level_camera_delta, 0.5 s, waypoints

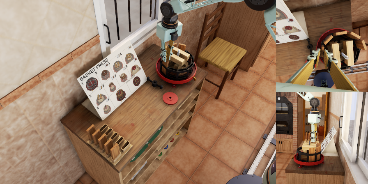R 166 998 1074, 1 100 0, 85 -1 53, 17. Camera 2051, -1 78 63, 100 1 0

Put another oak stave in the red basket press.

R452464440500517501500
